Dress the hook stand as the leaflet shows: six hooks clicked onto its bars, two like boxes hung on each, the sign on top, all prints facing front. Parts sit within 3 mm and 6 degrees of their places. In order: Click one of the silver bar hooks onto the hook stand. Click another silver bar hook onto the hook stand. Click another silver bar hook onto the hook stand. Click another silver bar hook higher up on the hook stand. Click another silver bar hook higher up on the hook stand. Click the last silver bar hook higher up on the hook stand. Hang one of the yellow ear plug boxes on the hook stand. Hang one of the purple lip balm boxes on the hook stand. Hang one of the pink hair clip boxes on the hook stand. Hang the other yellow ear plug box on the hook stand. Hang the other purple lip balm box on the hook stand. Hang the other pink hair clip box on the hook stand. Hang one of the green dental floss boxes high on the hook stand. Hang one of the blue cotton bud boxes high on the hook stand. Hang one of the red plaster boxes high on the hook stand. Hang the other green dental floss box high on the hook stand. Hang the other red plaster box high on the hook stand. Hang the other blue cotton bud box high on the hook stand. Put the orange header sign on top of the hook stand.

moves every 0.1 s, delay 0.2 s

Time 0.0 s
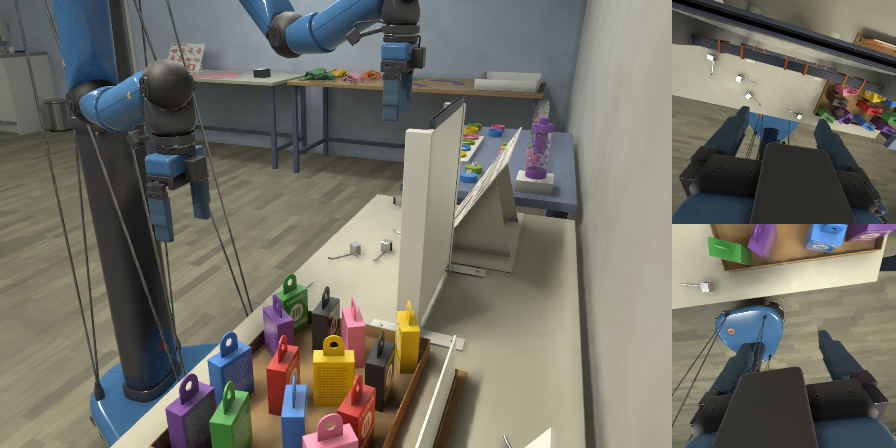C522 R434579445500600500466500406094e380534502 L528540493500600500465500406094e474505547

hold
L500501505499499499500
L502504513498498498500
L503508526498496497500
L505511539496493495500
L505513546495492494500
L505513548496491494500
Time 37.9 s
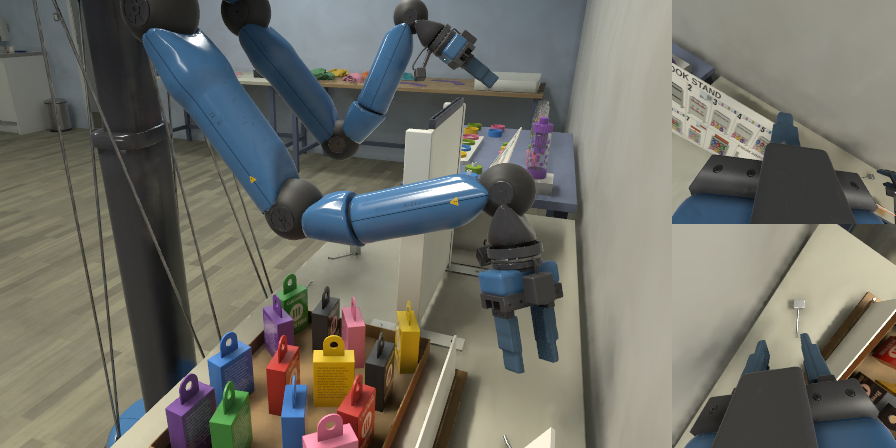C522 R561606379513590459404501472047e481566435 L587530535580558483492482402000e502566552

R493519471489511499500
R496515482493506499500
R498510492497503499500
R499505497498501500500
R500501499499500500500
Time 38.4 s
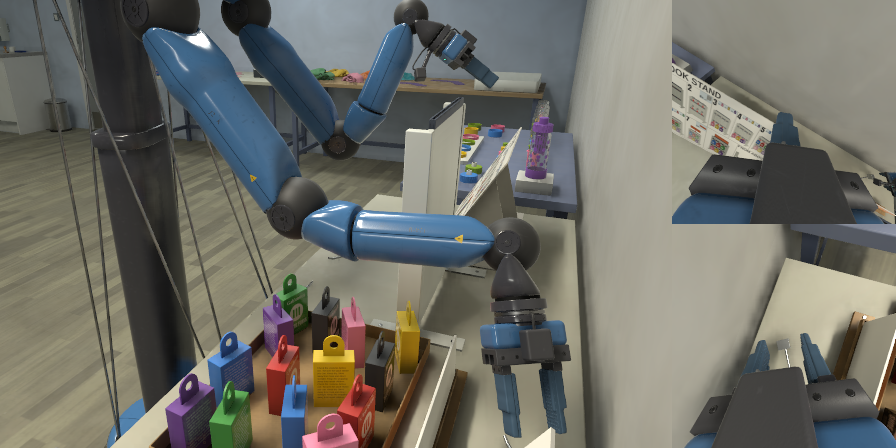C522 R558616366505582444400500491047e482565433 L587530535580558483492482402000e502566552

hold
hold
R499500501
hold
hold
hold
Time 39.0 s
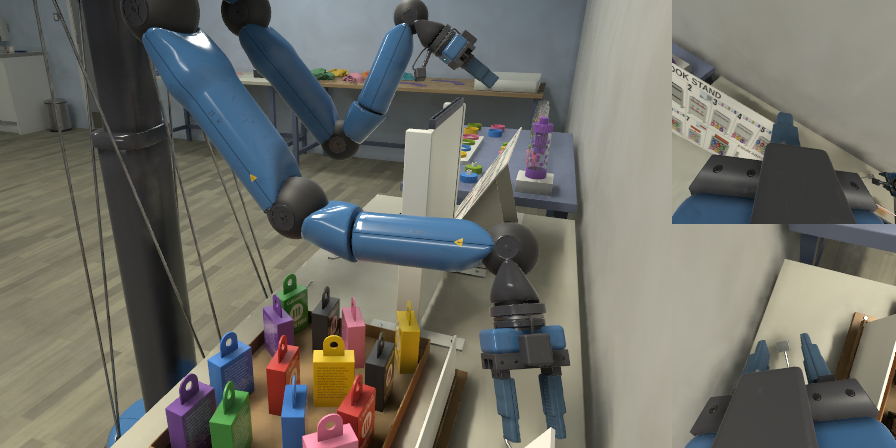C522 R558616365505582443400500491047e482565433 L587530535580558483492482402000e502566552

R502509500500498500500
R504519501500496500500
R504525501500496500500
R503527501500496500500
R502521501
R501513500
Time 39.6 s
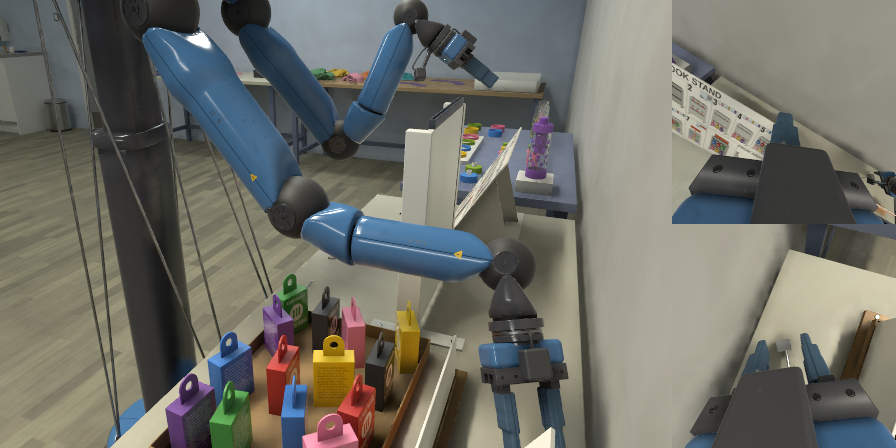C522 R559623366507582443401500487047e483565433 L587530535580558483492482402000e502566552

R500505500
hold
R499500501500500500464
hold
R500500500
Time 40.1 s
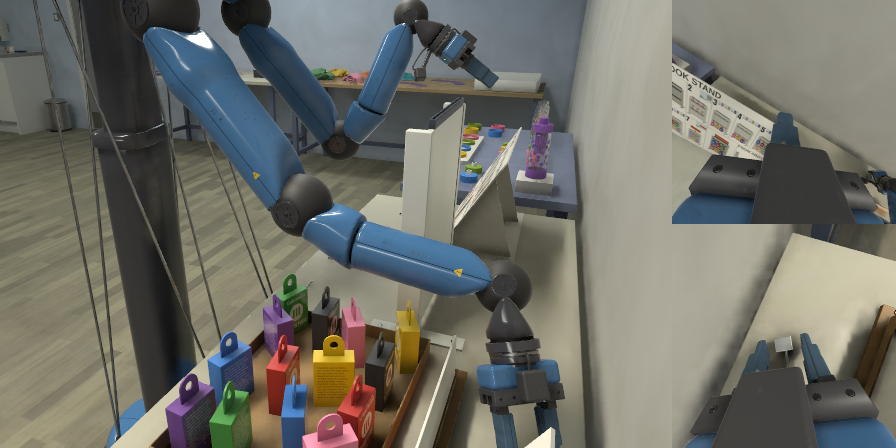C522 R560630366509582443401500485047e484564432 L587530535580558483492482402000e502566552

hold
hold
hold
hold
hold
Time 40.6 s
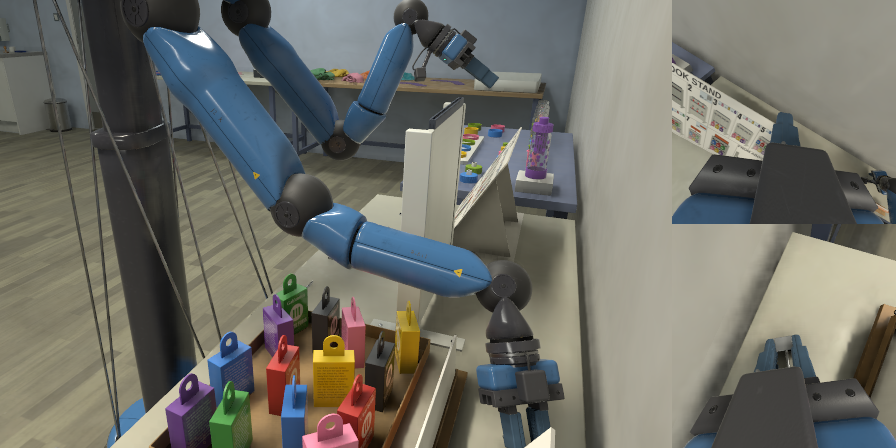C522 R560630366508582443401500485024e484564432 L587530535580558483492482402000e502566552

R499490501
R498480503
R493470511500501498500
R487463520500501496500
R482461526501500495500
R480463529501499496500
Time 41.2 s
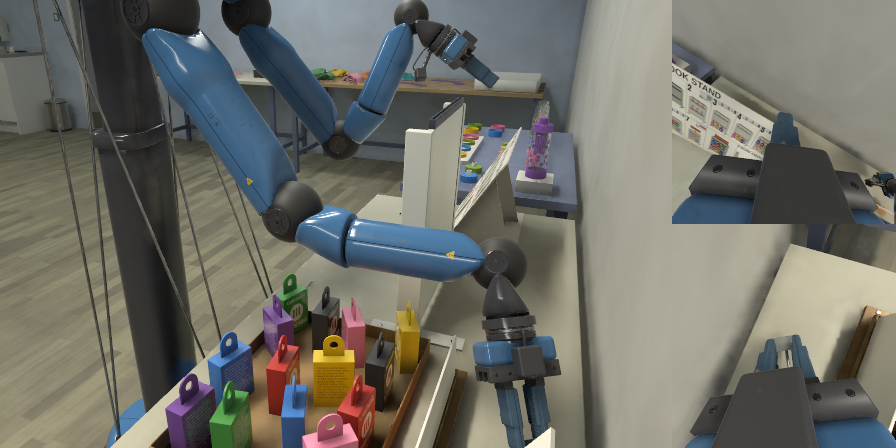C522 R557618371511582443401503486023e477570437 L587530535579558483492482402000e502566552

R478466531501497497500
R476470532501495499500
R473475534500491501500
R471479536498488503500
R469483537498487505500
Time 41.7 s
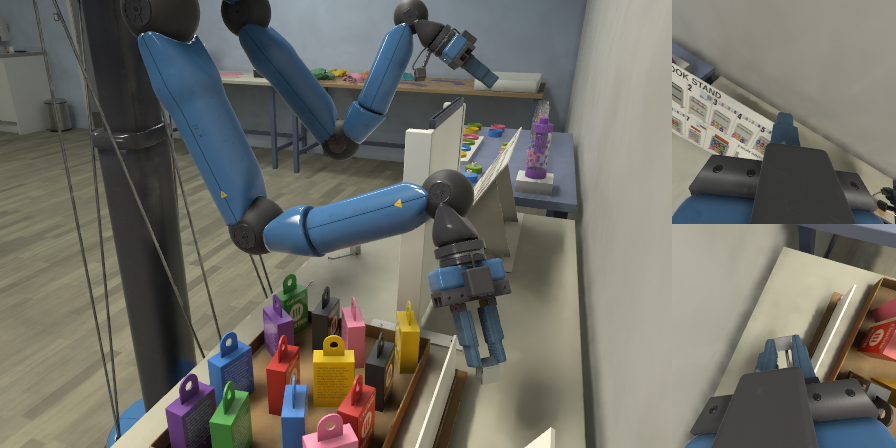C522 R544600388520582446403508477023e462579446 L587530535580558483492482402000e502566552

R469485538499486505500
R470487540500486504500
R471490541500487503500
R473492543501487502500
R475492544501487502500
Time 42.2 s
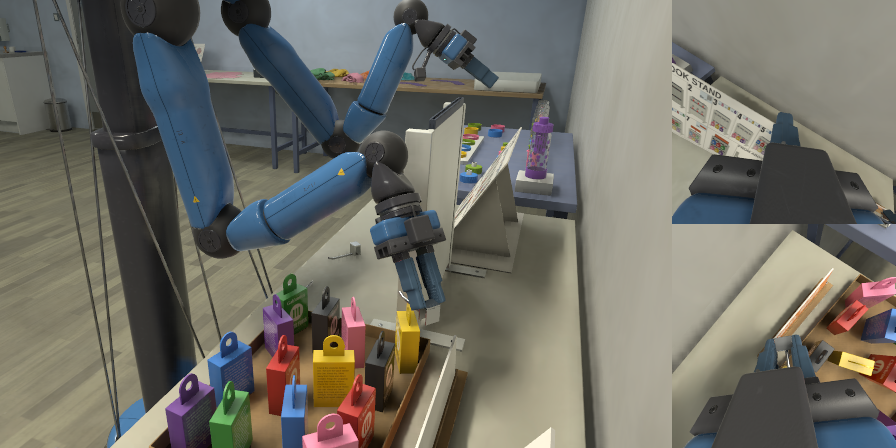C522 R528592410528582450412501452023e444584454 L587530535580558483492482402000e502566552

R477492546501486502500
R480493548502485502500
R485494550502484503500
R491494551501483503500
R499493552500483502500
